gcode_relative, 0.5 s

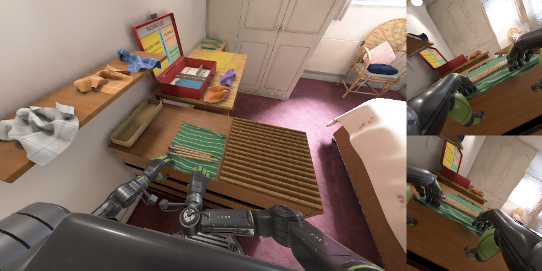R 346 111 687, 52 17 -84, 85 -9 52, 53, tips 15 14 124, 21 80 125, 4 84 126, -13 82 122, -28 81 109. L 361 246 687, 48 -28 -83, -85 9 -52, 54, tips 15 -13 124, 21 -81 125, 4 -83 125, -12 -82 122, -28 -82 109. Base. Head 12 50. Camera 94 18 1309, 63 13 -77, 21 -98 0

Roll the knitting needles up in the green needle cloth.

T1 G91 G1 X0.2 Y0.4 Z-0.5 A-0.3 B-5.4 C0.0 S47.2
T1 M100 (thumb) 0.3 -2.1 0.1
T1 M100 (index) 0.0 -0.6 0.0
T1 M100 (middle) 0.0 -6.5 -0.8
T1 M100 (ring) 0.0 0.5 0.1
T1 M100 (little) 0.1 1.9 0.0
T2 G91 G1 X-1.4 Y0.6 Z-1.4 A-0.7 B-5.4 C-0.1 S40.8
T2 M100 (thumb) 0.1 -10.1 -0.9
T2 M100 (index) 0.0 4.6 0.0
T2 M100 (middle) 0.0 -0.6 0.2
T2 M100 (little) 0.0 5.5 0.0
